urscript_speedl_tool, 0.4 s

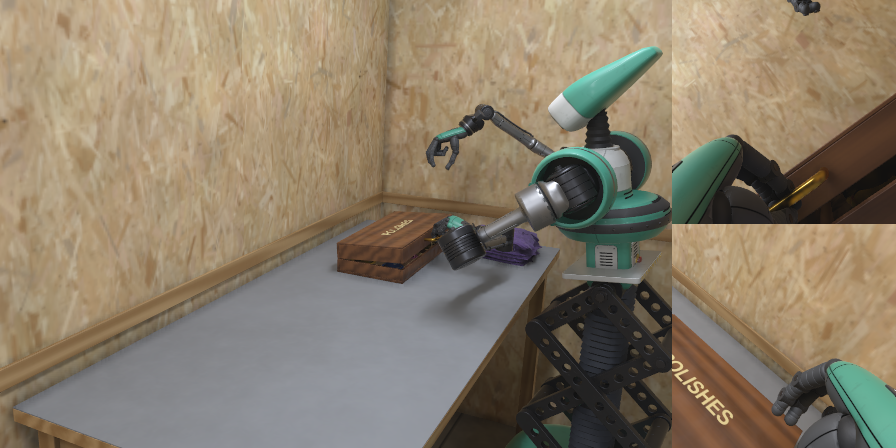R 353 408 2254, -17 97 -20, -98 -14 17, 31, tips 14 23 124, 24 70 125, 6 70 125, -10 41 66, -21 39 60. L 328 607 2067, -66 63 41, 53 78 -33, 0, tips 14 -43 123, 22 -52 124, 5 -50 123, -10 -43 56, -22 -42 51. Base. Camera 690, 1 26 96, 100 -2 0

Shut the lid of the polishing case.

speedl(in_tool([0.000, 0.000, 0.000, 0.00, 0.00, 0.00]), a=5) # right
rq_move(171) # right
set_thumb([0.000, 0.000, 0.000]) # right
set_index([0.000, 0.000, 0.000]) # right
set_middle([0.000, 0.000, 0.000]) # right
set_ring([0.000, 0.000, 0.000]) # right
set_little([0.000, 0.000, 0.000]) # right
speedl(in_tool([-0.001, 0.019, 0.012, 0.00, 0.00, 0.00]), a=5) # left
rq_move(253) # left
set_thumb([0.007, -0.003, -0.002]) # left
set_index([0.000, 0.000, 0.000]) # left
set_middle([0.000, 0.000, 0.000]) # left
set_ring([0.000, 0.000, 0.000]) # left
set_little([0.000, 0.000, 0.000]) # left
set_base([0.000, 0.000, 0.000])
